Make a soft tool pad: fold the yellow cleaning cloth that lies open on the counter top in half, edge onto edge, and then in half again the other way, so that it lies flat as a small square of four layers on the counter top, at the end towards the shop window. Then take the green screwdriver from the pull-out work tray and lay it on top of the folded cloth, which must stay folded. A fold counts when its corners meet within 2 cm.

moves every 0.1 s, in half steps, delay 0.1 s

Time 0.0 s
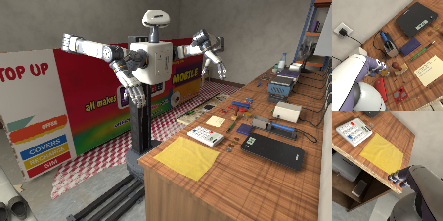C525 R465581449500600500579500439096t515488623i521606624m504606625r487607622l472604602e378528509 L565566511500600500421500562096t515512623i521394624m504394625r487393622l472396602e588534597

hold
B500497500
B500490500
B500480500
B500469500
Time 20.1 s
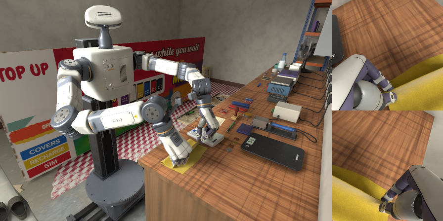C525 R515611386496593536576526441000t514539626i517552626m506544568r490541561l478540555e417582397 L539612417464593496424473559000t515461625i517448626m506455565r490458557l478459552e530563519

R508528494507500510500 L508528494507500510500
R507526497505500506500 L506528495505500506500
R503518496t501507498i500496499m500499502r500500501l501500501 L505518497t500494498i500505498m500500502r500500502l501500502
R504504498t501504498i499499499m500499504r500500502l501499503 L503504496t500498499i500499500m500500506r500503504l501501504
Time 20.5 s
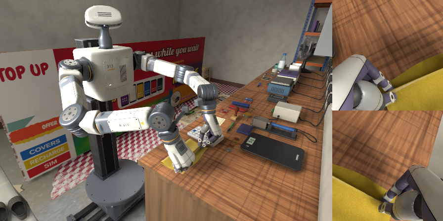C525 R516617385490591541575534443000t514538626i517552626m506544568r490541561l478540555e423582400 L541617416458591500426466558000t515461625i517448626m506455565r490458557l478459552e526565513

R503494496t501490499i498514500m500500506r500501503l500499504 L504494498t500511499i498484501m500502508r500501505l501502507
R503488496t501499498i499505499r500500503l500499504 L504486498t500500499i499495500m500501507
R506480495t501488499i498517499l500500502 L505478497t500512499i498485498r500500502
R506470495t500498499i499503499m500500501 L506470495t500502500i500497499r500500502
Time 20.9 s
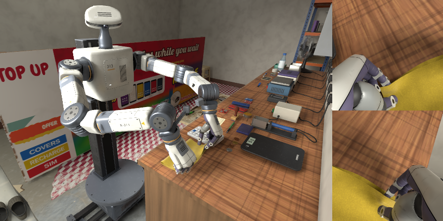C525 R517616385490591541575534443002t515534625i516559625m506544574r490541564l479539559e424581400 L541616416458591500426466558002t515466624i516441626m506457573r490459562l479461559e525565512

R504458498495500494500t500487500i499513500r500499501 L503460496495500494500t500514500i499486500r500500502l500500501
R499452503490500489500t500495500i500504500 L498454501492500488500t500505500i500495500r500500502e517472523
R494454505485502483500t500484500i500516500r500499501e462498481 L494454505487500482500t500516500i500485500r500500502
R490460507485500483500t500486500i500514500 L493460508487500482500t500514500i500486500
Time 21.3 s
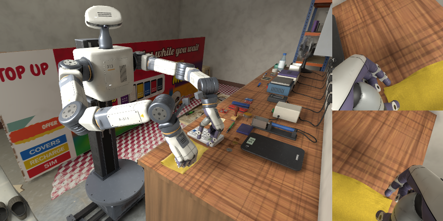C525 R517608384495593537576528441017t515524624i515570625m506544574r490540565l479539559e424579399 L542608415463593497424472559018t515476624i515430625m506457574r490459565l479461560e526561513

R492476506491500486500t500488500 L492476506489500487500
Li500495500
hold
hold
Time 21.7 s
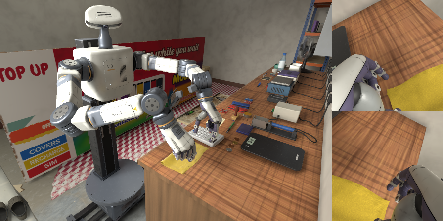C525 R516603385502595532578519440037t515511624i515583625m506544574r490540566l479539559e418579396 L541604416470595491423481560038t515489624i515417626m506457574r490459566l479461560e530558519

hold
Rt500499500i500501500
Rt500494501i501507501m499500511r500499505l500499501
Rt500487501i503515501m498509532r499502527l502497513
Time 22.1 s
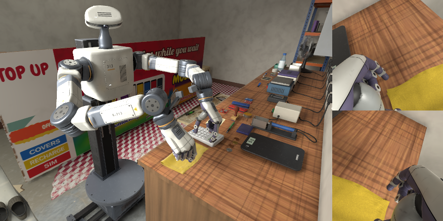C525 R516604385502595532578519440039t515510624i515584625m506544575r490540566l479539559e418579396 L541604416470595491423481560038t515490624i515417626m506457574r490459566l479461560e530558519

Rt500481499i505516500m498538547r497527550l499509538
Rt500483498i505514498m498560538r496558549l493541547
Ri503508498m500552518r498558528l491562530
Rm500526502r500536507l492552506
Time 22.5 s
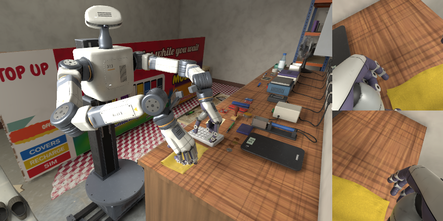C525 R516604385502595532578519440091t515490624i520603625m504589626r487578622l475561607e418579396 L541604416470595491423481560038t515490624i515417626m506457574r490459566l479461560e530558519

Rm500510499r501516498l499526494
Rr500510498l501511495
hold
Li500499500
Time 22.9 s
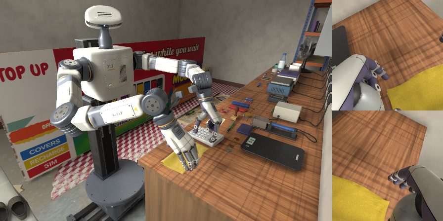C525 R516604385502595532578519440096t515488623i521605624m504606625r487605622l472600605e418579396 L541604416470595491423481560038t515490624i515417626m506457574r490459566l479461560e530558519

Lt500504501i501494501m499500509r500501503
Lt500512501i503487501m499494527r500502518l501502510
Lt500518500i505483500m498468546r497481547l500495533
Lt500517498i504486498m500446540r496444552l496466547
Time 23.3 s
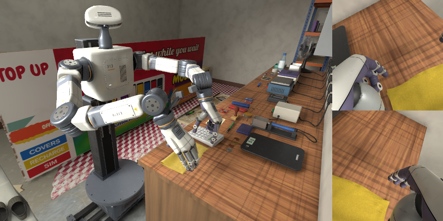C525 R516604385502595532578519440096t515488623i521605624m504607625r487607621l472602603e418579396 L541604416470595491423481560046t515495625i516410627m504457585r490461571l479462562e530558519

Li501493498m500444523r497439536l491438533
Lm498465505r500453509
Lm499485500r501480498l498470496
Lt501501500r501491498l500487494
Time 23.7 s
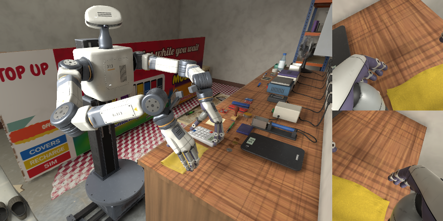C525 R516604385502595532578519440096t515488623i521605624m504607625r487607621l472602603e418579396 L541604416470595491423481560096t515511623i521394624m505397625r487399623l471405607e530558519

hold
Lm500499500
Ll500498499
hold
hold
